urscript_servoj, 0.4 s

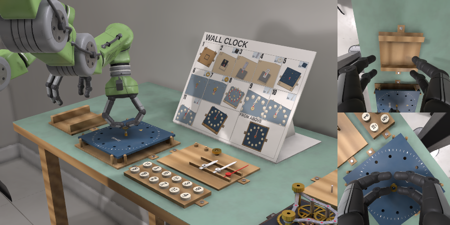R joints -36 17 28 45 121 139 18, 437 31 52, -19 -27 -94, -81 59 0, 3, tips 18 -11 128, 18 8 127, -18 14 129, -18 -14 129. L joints 17 1 9 105 116 153 -81, 426 306 93, 0 0 -100, 100 0 0, 80, tips 18 48 147, 18 -48 147, -18 -48 146, -18 48 146. Torso joints 819. Base. Camera -297 -1075 588, 59 73 -35, 76 -64 -6
servoj([-0.6319, 0.3013, 0.4897, 0.7809, 2.1066, 2.4235, 0.3142]) # right
rq_move(249) # right
set_thumb([0.018, -0.011, 0.128]) # right
set_index([0.018, 0.008, 0.127]) # right
set_middle([-0.018, 0.014, 0.129]) # right
set_ring([-0.018, -0.014, 0.129]) # right
servoj([0.3008, 0.0188, 0.1545, 1.8273, 2.0212, 2.6646, -1.4161]) # left
rq_move(94) # left
set_thumb([0.018, 0.048, 0.147]) # left
set_index([0.018, -0.048, 0.147]) # left
set_middle([-0.018, -0.048, 0.146]) # left
set_ring([-0.018, 0.048, 0.146]) # left
set_torso([0.819])
set_base([0.000, 0.000, 0.0000])

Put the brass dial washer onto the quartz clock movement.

servoj([-0.6320, 0.3244, 0.4328, 0.7826, 2.1514, 2.3625, 0.3609]) # right
set_index([0.018, 0.008, 0.126]) # right
set_middle([-0.018, 0.008, 0.126]) # right
set_ring([-0.018, -0.010, 0.127]) # right
rq_move(93) # left
set_base([0.000, 0.000, -0.0001])
